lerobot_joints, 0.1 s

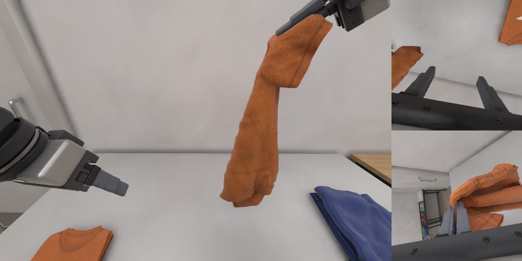R joints 146 50 -109 82 -37 70 43, 470 -174 1410, 42 68 -60, 7 -69 -72, 3. L joints 107 69 -72 144 -79 84 -115, 319 172 1160, 41 -26 -87, 25 95 -17, 79. Torso joints 466. Base. Head 0 27. Camera 132 0 1369, 89 0 -45, 0 -100 0
{"right_j1.pos": 145.9, "right_j2.pos": 50.3, "right_j3.pos": -109.1, "right_j4.pos": 81.8, "right_j5.pos": -37.3, "right_j6.pos": 70.4, "right_j7.pos": 42.7, "right_grip.pos": 3, "left_j1.pos": 106.7, "left_j2.pos": 69.5, "left_j3.pos": -71.9, "left_j4.pos": 143.6, "left_j5.pos": -79.4, "left_j6.pos": 83.9, "left_j7.pos": -114.6, "left_grip.pos": 72, "t1.pos": 466.4, "forward.pos": 0.0, "left.pos": 0.0, "turn_left.pos": 0.0, "pan.pos": 0.0, "tilt.pos": 27.0}

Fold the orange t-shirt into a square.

{"right_j1.pos": 145.2, "right_j2.pos": 49.5, "right_j3.pos": -107.3, "right_j4.pos": 81.4, "right_j5.pos": -38.9, "right_j6.pos": 71.7, "right_j7.pos": 35.1, "right_grip.pos": 5, "left_j1.pos": 106.7, "left_j2.pos": 69.5, "left_j3.pos": -71.9, "left_j4.pos": 143.6, "left_j5.pos": -79.4, "left_j6.pos": 83.9, "left_j7.pos": -114.6, "left_grip.pos": 72, "t1.pos": 466.5, "forward.pos": -0.1, "left.pos": 0.0, "turn_left.pos": 0.0, "pan.pos": 0.0, "tilt.pos": 26.9}
